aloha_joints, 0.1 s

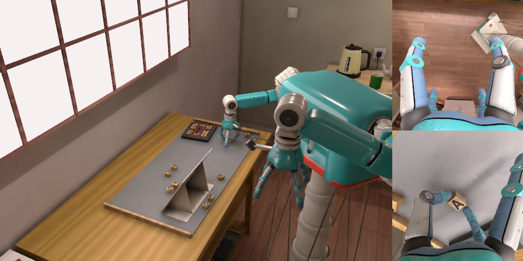R joints -39 43 27 112 54 -87 25, 130 -579 31, 0 1 -100, 78 -63 0, 33, tips 0 -23 123, 99 0 106, 0 23 123, -98 0 106. L joints 93 68 -59 88 -74 112 -45, 464 319 461, 0 0 -100, 0 -100 0, 126, tips 0 73 123, 73 0 123, 0 -73 123, -73 0 123. Torso joints 530. Base. Camera 941 907 1043, -33 -80 -49, -92 39 -2
[1.631, 1.193, -1.032, 1.539, -1.296, 1.952, -0.788, 1.00, 0.000, 0.073, 0.123, 0.073, 0.000, 0.123, 0.000, -0.073, 0.123, -0.073, 0.000, 0.123, -0.679, 0.756, 0.465, 1.958, 0.937, -1.517, 0.444, 0.26, 0.000, -0.023, 0.123, 0.099, 0.000, 0.106, 0.000, 0.023, 0.123, -0.098, 0.000, 0.106, 0.530, 0.000, 0.000, 0.000]

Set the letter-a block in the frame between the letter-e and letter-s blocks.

[1.631, 1.193, -1.032, 1.539, -1.296, 1.952, -0.788, 1.00, 0.000, 0.073, 0.123, 0.073, 0.000, 0.123, 0.000, -0.073, 0.123, -0.073, 0.000, 0.123, -0.679, 0.756, 0.465, 1.959, 0.937, -1.517, 0.444, 0.17, 0.000, -0.018, 0.123, 0.098, 0.000, 0.107, 0.000, 0.016, 0.123, -0.098, 0.000, 0.107, 0.530, 0.000, 0.000, 0.000]
